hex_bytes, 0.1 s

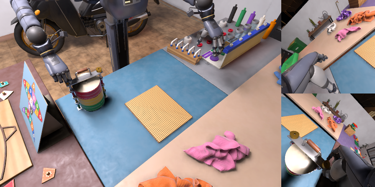R -341 588 576, -1 100 0, 68 1 -73, 18, tips 15 23 124, 16 69 125, 7 45 69, -10 42 62, -22 41 55. L 341 524 748, 0 100 0, -56 0 83, 96, tips 15 12 123, 21 -106 124, 4 -106 125, -13 -107 122, -28 -104 102. Base. Camera 818, 1 76 65, 100 -1 0

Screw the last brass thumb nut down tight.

800800800800800800D427B18268018477DD7FF800800800800800800800800800800800800800800800000800800800800800800800800800800800800800800800800800800
